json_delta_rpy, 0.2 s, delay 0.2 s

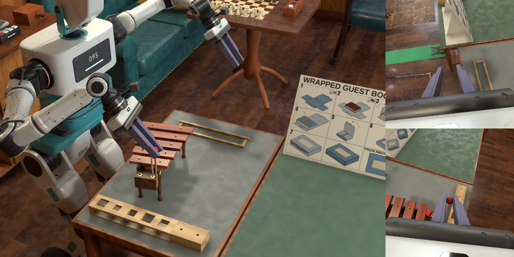R 590 -268 267, 61 16 -78, 26 -97 0, 18. L 534 392 252, 61 5 -79, 9 -100 0, 39. Base. Camera 1315 -1277 1196, -42 71 -57, 86 50 -1

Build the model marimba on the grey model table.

{"right": {"position": {"x": -31.3, "y": 10.8, "z": -0.5}, "rotation": {"roll": 0.2, "pitch": -0.1, "yaw": 0.3}, "grip": 0.07}}
